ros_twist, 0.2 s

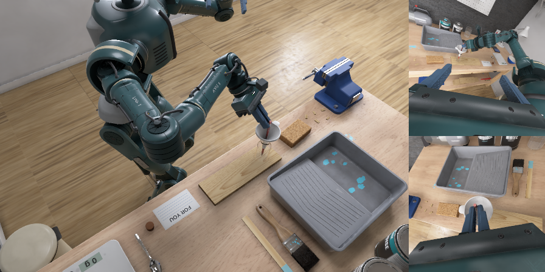R 487 -240 187, 63 -25 -74, -37 -93 0, 6. L 326 74 367, 21 -89 -40, -92 -32 23, 110. Camera 392 -848 871, -9 61 -79, 99 15 0

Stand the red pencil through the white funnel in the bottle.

right_twist: {linear: {x: -0.004, y: -0.002, z: -0.021}, angular: {x: 0.00, y: 0.00, z: 0.04}}
right_gripper: {position: 0.044}
left_twist: {linear: {x: 0.000, y: 0.000, z: 0.000}, angular: {x: 0.00, y: 0.00, z: 0.00}}
left_gripper: {position: 0.110}
